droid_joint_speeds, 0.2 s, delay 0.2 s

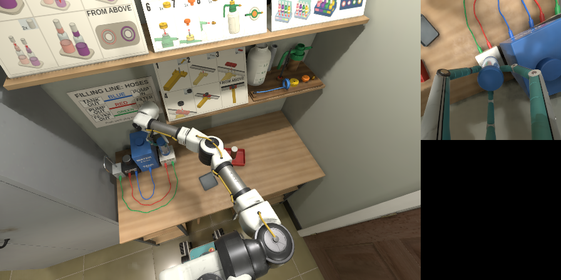R joints 82 -4 -82 47 78 -90 17, 703 70 1052, 1 0 -100, 83 55 1, 51, tips 0 -32 199, 27 15 199, -29 16 199. Torso joints 510. Camera 41 -25 2021, 51 -17 -84, -31 -95 0

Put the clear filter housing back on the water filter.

[0.01, 0.00, 0.04, 0.01, -0.01, -0.04, 1.71, 0.79, 0.000, 0.008, -0.003, -0.007, -0.005, -0.003, 0.008, -0.003, -0.003, -0.012]
